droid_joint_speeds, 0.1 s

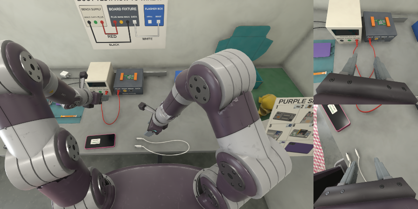R joints -27 7 33 121 84 16 53, 332 16 81, 13 37 -92, 95 -31 1, 50. L joints 18 19 7 129 116 23 35, 481 247 150, 62 -16 -77, -26 -97 -1, 50. Torso joints 653. Base. Head -3 54. Camera 15 -3 719, 58 -3 -81, -5 -100 0

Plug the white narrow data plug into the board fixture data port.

[-0.51, 0.71, -0.33, -0.36, -0.38, -0.05, 0.28, 0.47, 0.00, 0.00, 0.00, 0.00, 0.00, 0.00, 0.00, 0.47, 0.000, 0.000, 0.000, 0.00, 0.00, 0.00]
